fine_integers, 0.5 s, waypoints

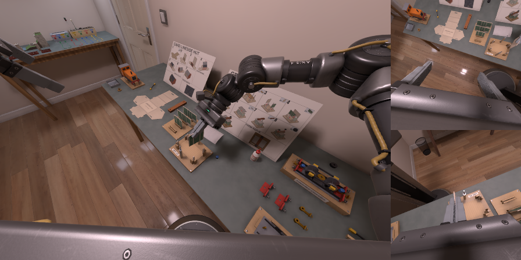R 441 21 186, -40 57 -71, 81 58 0, 1. L 404 369 441, 51 -5 -86, -55 -79 -28, 110. Base. Camera 127 3 582, 64 3 -76, 4 -100 0
44076,2109,18563,-11055,-21467,-4554,150,40415,36901,44102,-27504,9651,-7864,11000,0,0,0

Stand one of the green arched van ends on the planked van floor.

42106,273,14186,-9068,-22166,-3751,0,40450,36921,44086,-27500,9653,-7859,11000,3,0,10
